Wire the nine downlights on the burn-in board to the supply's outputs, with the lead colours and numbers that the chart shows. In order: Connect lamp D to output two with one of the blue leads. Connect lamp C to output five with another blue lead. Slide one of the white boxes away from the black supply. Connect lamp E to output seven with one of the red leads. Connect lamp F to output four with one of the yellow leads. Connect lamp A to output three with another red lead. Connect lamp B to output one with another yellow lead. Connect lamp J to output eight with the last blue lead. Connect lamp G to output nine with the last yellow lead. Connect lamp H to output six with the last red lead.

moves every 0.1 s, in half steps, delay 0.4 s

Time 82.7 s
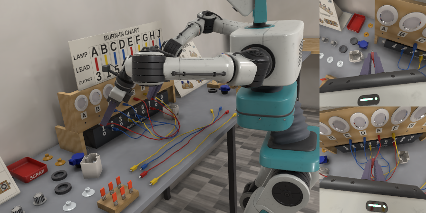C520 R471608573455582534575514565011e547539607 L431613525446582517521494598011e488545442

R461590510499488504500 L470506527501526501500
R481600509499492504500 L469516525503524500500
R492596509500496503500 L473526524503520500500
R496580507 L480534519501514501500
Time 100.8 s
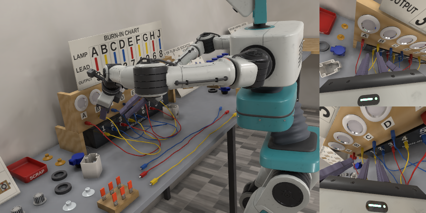C520 R451617559422562500555569546026e549558618 L431613539462578550528458586026e489550438

R598520565506526479500 L531522466487470496500
R598520565506526479500 L530520465489468498500
R598518565506526479500 L530520465489468498500
R599520564506526479500 L531520466489470498500
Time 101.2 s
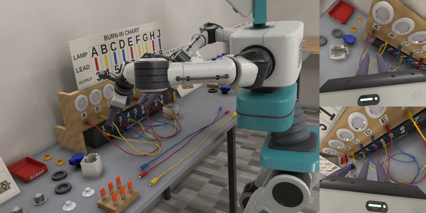C520 R472615570433572515572559538026e555551624 L438617532453582533506466594026e489548438

R599522564506526479500 L531522466489470498500
R599524564506526479500e531494528 L532524465489470498500
R599524564506526479500e532494527 L532522465489468498500
R600526562508524480500e535502530 L531522466489468498500
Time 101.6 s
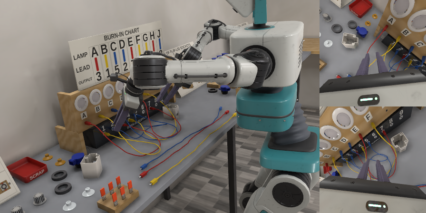C520 R493619584448580530585546525026e561550631 L444621524449585514483474595026e487547442

R600528562506524481500e536508525 L531522466486470498500
R599528561505526480500 L531522466486470498500
R599528561505526480500 L534524466489470498500
R597530560506524479500 L534526466489470498500
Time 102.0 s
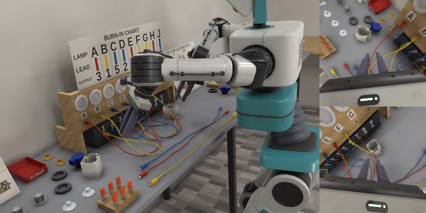C520 R515624598466584542594533510026e569550638 L452626516449586495461482590026e485547449

R599532558506524479500 L533528467489470498500
R596534555505526480500 L531532469489468498500
R590540553506526481500 L529536475489470498500e493518534
R580544546506524481500 L525538479490476499500e494520533
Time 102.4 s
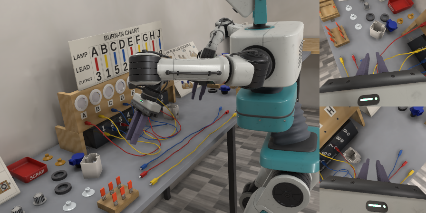C520 R536630612486586549598519494026e579553644 L459631509453585476441490580026e483549456

R557538533505518486500 L518532484493482499500e497518521
R536530520502512489500 L511524488496486499500
R517516508501506493500 L505512494
hold
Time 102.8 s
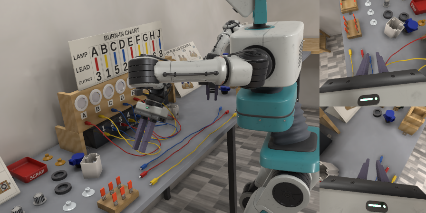C520 R556638624508584554597506476026e589558649 L466639503462583459424498565026e482554463

hold
R500500500501502501500 L499502501
R500508500501506501500 L497510503500504500500
R499518499500508500500 L499520504500508500500
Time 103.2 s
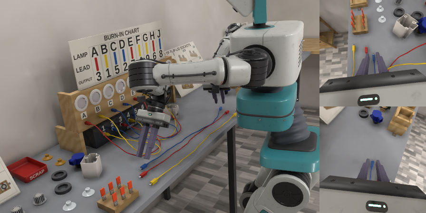C520 R563643628518582554595500468026e590560650 L468643501466582453419500558026e482556465

R500528497500508500500 L500528503500508500500
R501532499 L499532501
R500528500500502500500 L500528500
R500522500 L500520500
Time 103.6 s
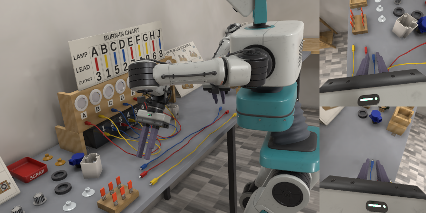C520 R563644628520582554594500465026e589561649 L467645501465582454420500560026e482557465

R500512500 L500512500
hold
hold
R500500500500500500474 L500498500501500499474
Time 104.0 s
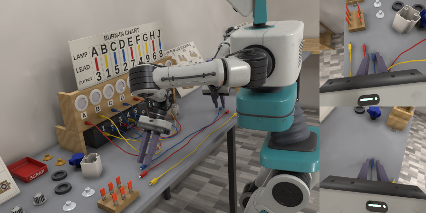C520 R563651628522582554593500462026e587565648 L467651501464582455422500562026e481560466

hold
L500500500
hold
hold
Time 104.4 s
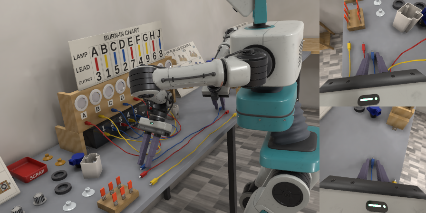C520 R563652628522582553593500462026e587565648 L467652501464582455422500562026e481560466

hold
hold
hold
R496492502500498500500 L500484506500504500500
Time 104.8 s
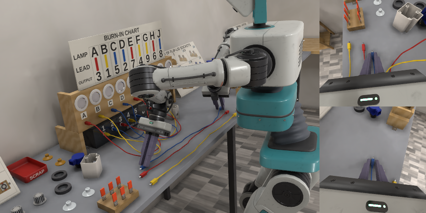C520 R563652628522582553593500462011e587565648 L467652501465582455422500562011e481560466

R490482505499496501500 L501462514501508501500
R486474509500492503500e507476504 L503440530504516501500
R484468512500488503500 L506426546506522500500
R479464514499484501500 L507418558508528500500
R475462518499480501500 L510420566510532501500
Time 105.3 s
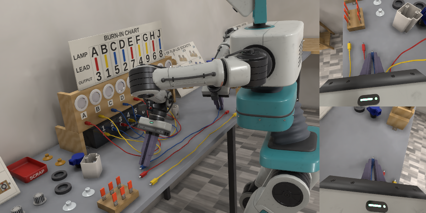C520 R563650628521582554593500463011e588564649 L467649502464582456423500564011e481558466

R475462518500478503500 L519426574510532501500
R474464517502478504500 L528436582510530501500
R474466517500476503500 L536450588510530501500
R475464518500476503500 L543462592510530501500
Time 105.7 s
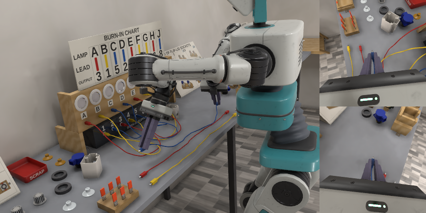C520 R558643631514583555596501473011e591558650 L469633513456584469436495577011e482548466

R475464518500478503500 L551472593509526502500e511478559
R474466517499478504500 L553480593507524501500
R474466517499478504500 L555484594508524500500
R474466517500478503500e537480504 L556486592508524500500
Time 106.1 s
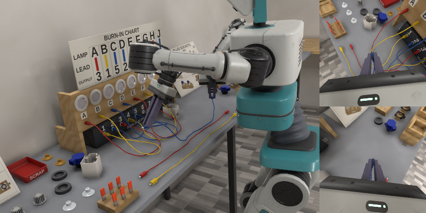C520 R553635635502583556600504491011e598553651 L475620531450585486456488589011e484542474

R474468517500476503500 L558488591508524500500
R472470518500476503500 L556486592510524501500
R471470517499478504500 L556486592510524501500
R470470518499478504500 L556486592507524501500
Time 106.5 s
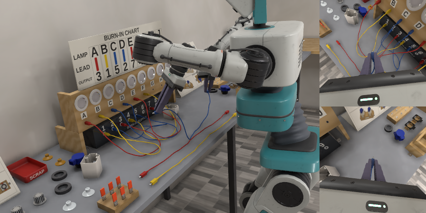C520 R547627638490583555599507508011e606550652 L487615552448585501473483595011e487540490

R470474521500478503500 L558486594508526500500
R468476523500478503500 L555486594510526501500
R465476520499476504500 L545486599510526501500
R464478521499476504500 L531486602510530501500
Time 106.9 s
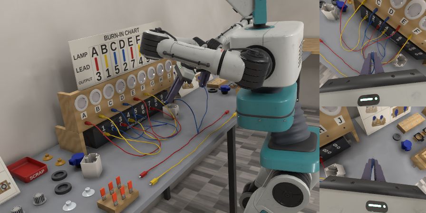C520 R541620642479583552596509525011e614549653 L500612573449585515491477597011e493540504

R464480524499478504500 L504488605511532500500
R461480524499478504500 L476490603513534501500
R461484524499478504500 L450494593513532501500
R461486524502476504500 L433498579511530502500
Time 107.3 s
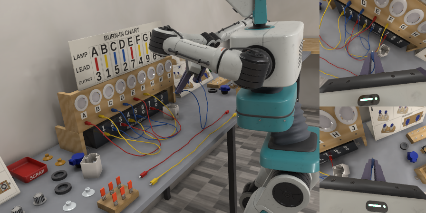C520 R533615647468583546590511542011e620549653 L510609594453583530510471595011e500541515

R459488524502476504500e501496499 L421502571511530502500
R459492524499478504500 L421510566510528501500
R459496524499478504500 L431538554508522500500
R461504524499478504500 L448570539507518501500
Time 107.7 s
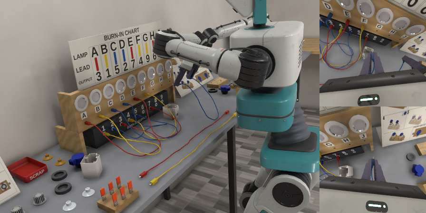C520 R526612652460582540583513555011e622550652 L506607614461580545530465589011e500544516

R463514520500480503500 L467592524506514503500
R465524517500484503500 L482598511504510501500
R472528512500488503500 L490592505
R481526509499492501500 L493580505501502501500
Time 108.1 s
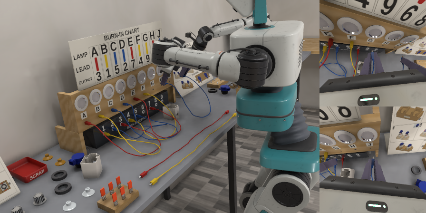C520 R516610658451581531570516570011e622550653 L489613629472577558549460577011e498556516

R486522506500494500500 L499560504
R490518505500496500500 L499544501
R494508503 L499522501
L500508500
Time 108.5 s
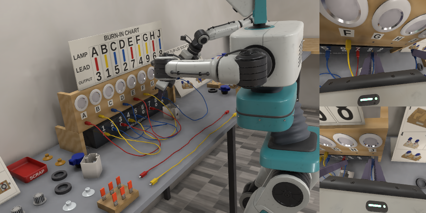C520 R509615661446580525561517577011e619551653 L486633632475575561554458573011e499568518

hold
hold
hold
R500500500500498500500 L499500501
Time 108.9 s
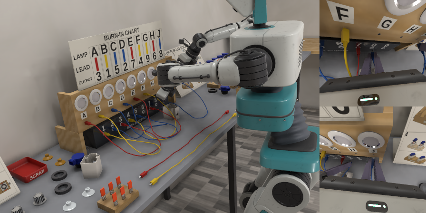C520 R507618662445580523559517579011e617552653 L485641633475574562554458573011e500571519

L497500503501500499500
R496502504 L495500506
R492502506 L490500507
R489500506 L490500507
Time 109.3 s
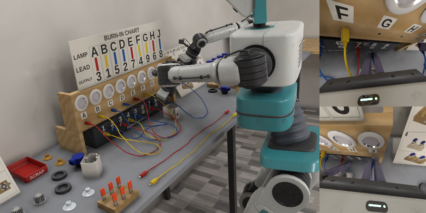C520 R507618662445580523559517579011e618552653 L485641633475575562554458573011e500571519

R490498507 L489500506
R489498509 L488500508
R485500511 L486500512
R484500512 L484500512
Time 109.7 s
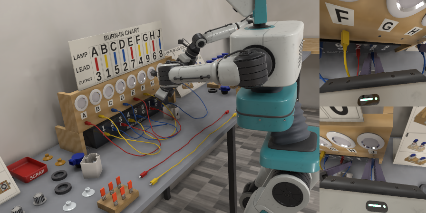C520 R505619663445581523559517579011e616552653 L484641634475574562554457573011e501572520

R481500515e487492499 L481500515
R478502515 L479502516
R478502515 L478502518
R484500512
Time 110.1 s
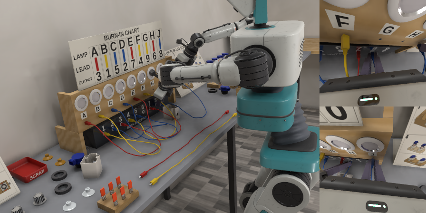C520 R504618664446581522559517579011e614552653 L482641635476575561554458573011e503573521

hold
hold
R490500507 L489502509
R494500503 L496502504
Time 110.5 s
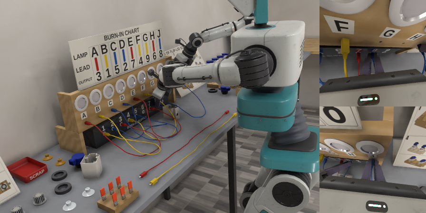C520 R503618665447582522559517579011e612550653 L481641636477576561554458573011e504573522

R500500500 L499502501
R501500499 L501500499
R503500497 L501500499
hold
hold
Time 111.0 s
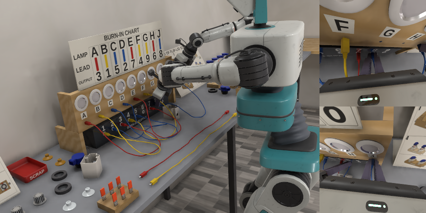C520 R503618665446581523559517579011e614551653 L481641636476575562554458573011e503573521

hold
R503500497500500500515 L501500499500500500515
hold
hold
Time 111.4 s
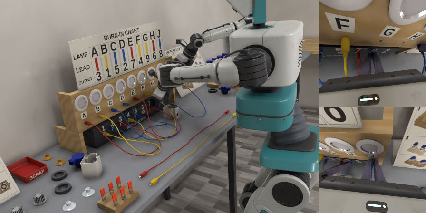C520 R503618665445580523558517579011e614551653 L481641636475574562554457572011e502572521

hold
hold
hold
R501500501 L501498499
R507490498500502500500 L504486490497496500500
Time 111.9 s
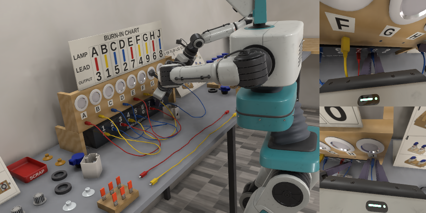C520 R503618664445580523558517579026e614551653 L482641636475574562554457572026e503572521

R517478494500506500500 L508472477497494500500
R531466487499510499500 L515450460497490500500
R540460480500516497500 L522434447496486499500
R547472470500522497500 L527424444496484499500
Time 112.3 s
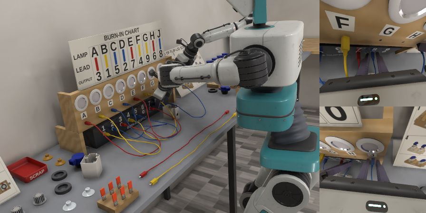C520 R504618664445580523559517579026e615551653 L482640635475575561553458573026e502571520

R549492464501528496500 L529424439493482499500
R551506462501530496500 L522434425491478498500
R548512460500530494500e494490500 L513450412491474498500
R545518460500530494500e483490501 L501476398490472499500
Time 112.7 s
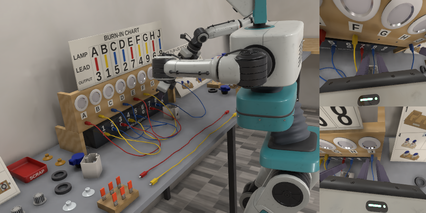C520 R513610660449581529568517571026e621550653 L487626624469576557546459579026e495560513

R545520460500530494500e477490501 L493496393489470498500
R545522460500530494500e472492501 L487508390489468498500
R545522460500530497500e466492499 L484514387487468499500
R546522458500530497500 L483514389487470499500
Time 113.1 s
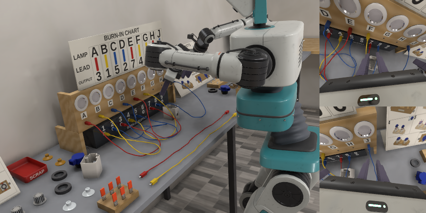C520 R523612651460582540583514554026e620549653 L490615605460579546530464588026e491549505

R546520458500532494500 L484514387489470498500
R546520458500532494500 L485516389489468498500
R544520459500530494500 L485516389489468498500
R545522460500530494500 L487516387489468498500
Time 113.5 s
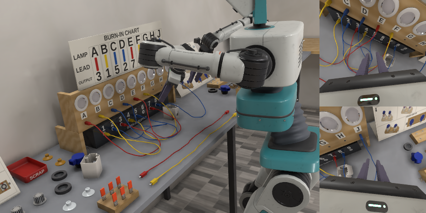C520 R534617642472583549593512534026e613547652 L487617581452582530508470595026e487546495

R546522458498530496500 L487518387489470498500
R546522458500530497500 L485518389489470498500e492496449
R545522457501530496500 L487520390489470498500
R545522457500530494500e443496483 L488522391490470499500
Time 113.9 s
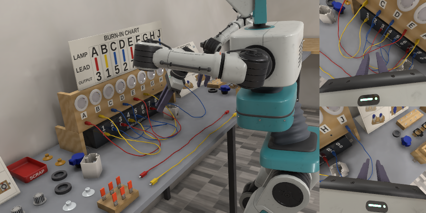C520 R544622633487583554599509511026e602547651 L484620557449585513486477596026e484546484

R545520457498530496500e447484478 L488524389489470498500
R545520457498532496500e448494477 L490524390489472498500
R545522457498532496500e454506482 L490524393490472499500
R544524459500530494500e452502478 L490524393490472499500
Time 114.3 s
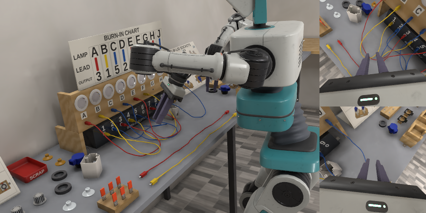C520 R554627624501583555599506488026e590548648 L482625532449586495464484592026e483546472

R544526459501530496500e452504475 L490524393490472499500
R542526457500530497500e462516482 L490528393490472499500
R542530460498530496500e471526487 L491530397490472499500
R535536465498528496500 L493536404490470499500
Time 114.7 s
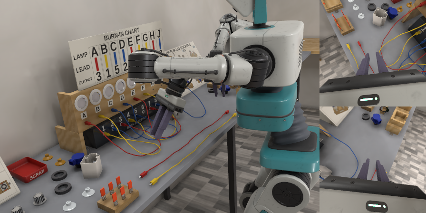C520 R564631615517583553594503466026e579547643 L480630508453585479445491583026e483549457

R529538472500526497500 L494542415490470499500
R522530479500520497500 L496538436490478499500
R514522485499512499500 L498528458493484499500
R507512493 L499514480
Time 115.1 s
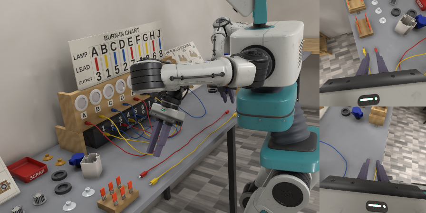C520 R573638606530582548584501446026e571552640 L478637485460584463428496570026e486553443

R501504499500502500500
hold
hold
hold
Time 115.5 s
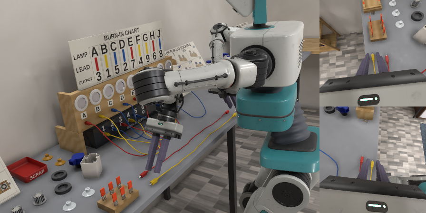C520 R577643603536582545578500437026e569557639 L477643475466582454420500560026e488557439

R500512500499502499500 L500512503500502500500
R500524500499504499500 L500524503500506500500
R499530499 L500530503
R499530499499502501500 L500528503501502501500
R500524500 L500524500
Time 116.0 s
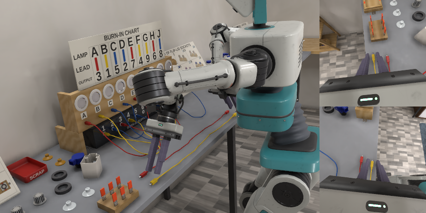C520 R576643603536582545577500437026e569558639 L477644475466582454420500560026e487558439

R500518500 L501520499
R499510499
R500504500
L500500500
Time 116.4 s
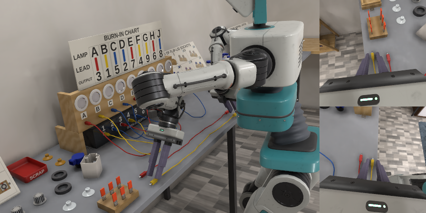C520 R576650603538582543576499435026e569562639 L477650476464582455422500562026e487561441

R500500500500500500474 L500500500500500500474
hold
hold
hold
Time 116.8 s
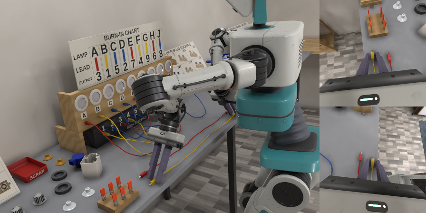C520 R576652603538582543576499435026e568562638 L477652476464582456422500562026e487561441

hold
hold
hold
hold
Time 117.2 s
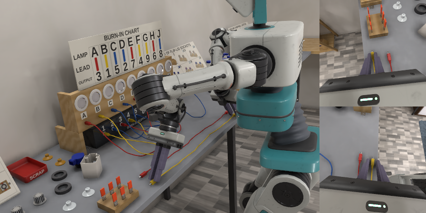C520 R576652603538582543576499435018e568562638 L477652476464582455422500562011e487561441

R490488505500496500500 L500482506500504500500
R479474511500490503500 L502462515503508500500
R467460518500484506500 L503440532507514501500e503462497
R459450524500476506500 L503426549509520502500e500456503
R454448526500470506500 L505418562510524501500
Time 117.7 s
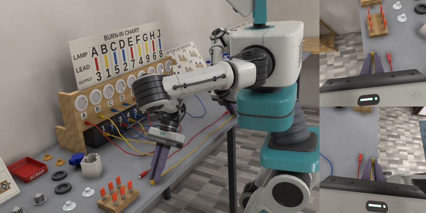C520 R576651603537582543577499436011e568562638 L477650476464582456423500563011e487561441

R452450526499468507500 L509420570510526501500
R453452527500468508500 L515428579511528502500
R453452527500468508500 L522440588513528501500
R453452525500466508500 L529454595513526501500
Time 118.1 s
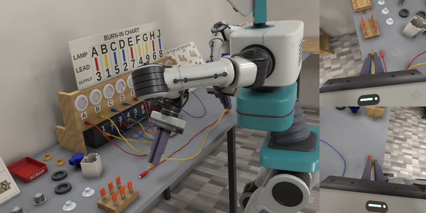C520 R567641608525584548587503450011e571552640 L478635486457584467433494574011e487552441

R453454525500466508500 L534464599513524501500e492470571
R453454525500468508500 L540476602510524501500
R453454525499468507500e552470515 L541482603510524501500
R452454526499468507500e554470512 L542488602511524500500
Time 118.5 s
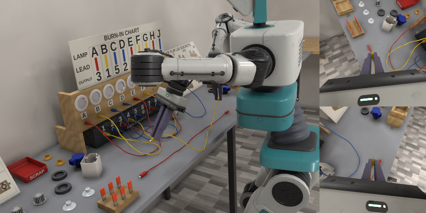C520 R556630613507585552596508473011e578544642 L483621505451586485449486585011e485545449

R450458525500468508500e554482515 L544488603511524500500
R447464525500468508500 L545488601513522501500
R446468529500468508500 L544488603513522501500
R443472529499466510500 L544488603510524501500
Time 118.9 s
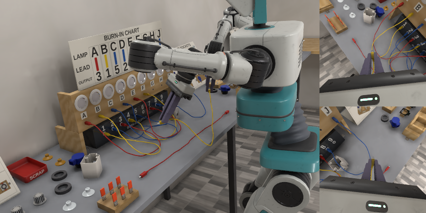C520 R546620619489586551599514498011e589537645 L492617528449586500466479592011e484541468

R440476529499466510500 L545488601510524501500
R438482532500468508500 L547488603513522501500
R436488534500468508500 L544488603513522501500
R436492534498466509500 L540488604513524501500
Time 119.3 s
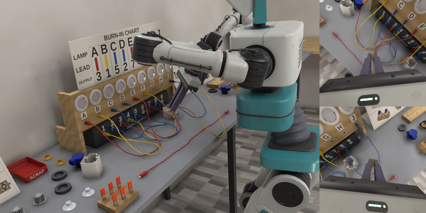C520 R535613624474585547596519519011e597537648 L500614548449585514480472594011e485540482

R436494534498466509500e528514504 L534488608513526501500
R433492534499468510500e521508503 L517488608513528501500
R432494533499468510500 L495490606513530501500
R435504532500466508500 L468494603514530502500
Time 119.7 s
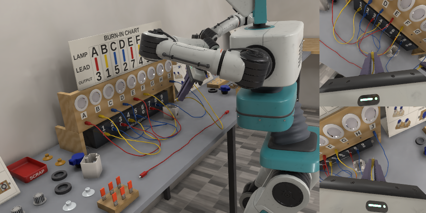C520 R519609632457583536586525545011e609542651 L511611574453583531498464593011e491541501

R439516531500468508500 L446498594516528501500
R453546525499474507500 L428500581516526501500
R468578517499480504500 L420502573514526502500
R481594509499488504500 L418508571511526502500
